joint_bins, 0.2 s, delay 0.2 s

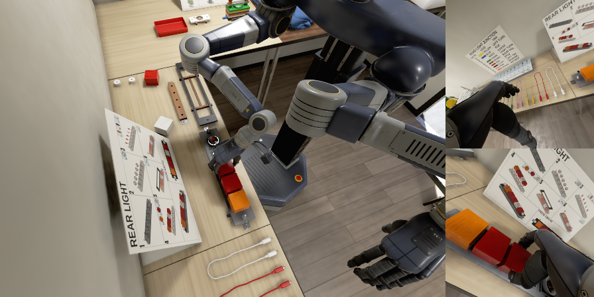R joints 3 82 -104 95 46 -91 115, 453 29 51, 1 0 -100, 96 -29 1, 52, tips 15 13 124, 23 80 125, 7 80 125, -10 43 56, -22 42 51. L joints -5 110 74 101 -75 -106 -93, 400 438 299, 0 0 -100, -100 0 0, 96, tips 15 12 123, 21 -106 124, 4 -106 125, -13 -107 122, -28 -104 102. Torso joints 542. Base. Camera 693 272 792, -33 -36 -87, -79 61 4

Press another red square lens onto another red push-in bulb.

128 126 127 126 127 130 127 96 128 128 128 128 128 128 128 128 128 128 128 128 128 128 128 128 128 128 127 128 129 129 255 128 128 128 128 128 128 128 128 128 128 128 128 128 128 128 128 128 128 128
